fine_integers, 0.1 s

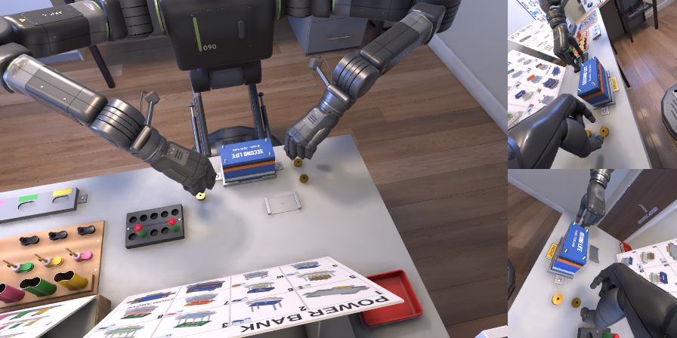R 490 -124 69, 1 0 -100, 34 94 0, 24, tips 15 20 124, 15 75 126, 6 43 74, -10 40 66, -21 40 59. L 440 131 53, 0 0 -100, -34 94 0, 15, tips 16 -26 124, 15 -67 125, 6 -43 70, -10 -41 60, -22 -40 55. Base. Camera 899 -52 669, -57 8 -82, 19 98 -3
49007,-12438,6868,5454,30881,-6,2404,1514,1997,12426,1520,7471,12559,627,4331,7418,-1014,4046,6595,-2131,3956,5894,43979,13121,5259,-5498,30916,-6,1455,1554,-2568,12446,1542,-6721,12519,641,-4325,6957,-993,-4075,5987,-2165,-4036,5465,0,0,0

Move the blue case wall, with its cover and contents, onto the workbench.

48419,-11341,11733,7152,30426,-85,2375,1517,1955,12416,1513,7408,12555,618,4320,7420,-1019,4016,6541,-2148,3961,5857,43953,13727,8984,-6461,30734,15,1462,1573,-2544,12446,1536,-6653,12513,639,-4345,7258,-977,-4134,6406,-2153,-3916,5869,-3,4,3
